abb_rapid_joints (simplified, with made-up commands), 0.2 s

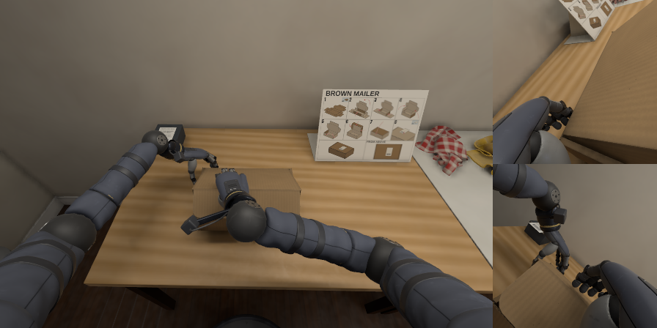R joints 38 14 -70 120 -7 -87 61, 459 63 970, 32 12 -94, 91 24 34, 70, tips 15 3 125, 21 88 125, 4 88 125, -13 89 122, -27 87 110. L joints 46 26 -41 61 76 -64 -30, 623 156 860, -18 -18 -97, -70 72 0, 80, tips 15 1 125, 21 -94 126, 4 -94 126, -12 -95 121, -28 -95 107. Torso joints 759. Base. Head 0 48. Camera 128 0 1469, 67 0 -74, 0 -100 0
T_ROB_R: MoveAbsJ [37.6,14.1,-70.3,119.6,-7.4,-87.4,61.3], v10, fine, tool0;
T_ROB_R: g_MoveTo 70.2;
T_ROB_R: Set_thumb [15.2,2.9,124.8];
T_ROB_R: Set_index [20.6,88.4,125.2];
T_ROB_R: Set_middle [3.6,87.7,125.1];
T_ROB_R: Set_ring [-12.7,88.9,121.6];
T_ROB_R: Set_little [-26.8,87.1,109.8];
T_ROB_L: MoveAbsJ [45.9,26.0,-41.3,61.1,75.6,-63.9,-30.3], v10, fine, tool0;
T_ROB_L: g_MoveTo 80.0;
T_ROB_L: Set_thumb [15.2,0.7,124.7];
T_ROB_L: Set_index [21.1,-94.4,125.6];
T_ROB_L: Set_middle [4.2,-94.0,125.7];
T_ROB_L: Set_ring [-12.4,-94.8,121.5];
T_ROB_L: Set_little [-27.6,-95.4,106.9];
Set_torso [759.3];
Set_base [0.0,0.0,0.0];
Set_head [0.2,48.0];

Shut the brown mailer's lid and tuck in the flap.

T_ROB_R: MoveAbsJ [37.5,15.4,-72.5,117.4,-11.6,-83.2,63.5], v80, fine, tool0;
T_ROB_R: g_MoveTo 56.4;
T_ROB_R: Set_thumb [14.2,7.5,124.4];
T_ROB_R: Set_middle [3.5,87.8,125.0];
T_ROB_R: Set_ring [-12.7,88.7,121.6];
T_ROB_R: Set_little [-27.6,90.6,108.4];
T_ROB_L: MoveAbsJ [46.1,25.8,-41.3,60.7,75.7,-63.9,-30.5], v10, fine, tool0;
T_ROB_L: Set_thumb [15.0,0.5,124.9];
T_ROB_L: Set_index [21.2,-94.1,125.6];
T_ROB_L: Set_middle [4.2,-94.0,125.8];
T_ROB_L: Set_ring [-12.4,-94.0,121.6];
T_ROB_L: Set_little [-27.3,-95.0,107.0];
Set_base [0.1,0.0,0.0];
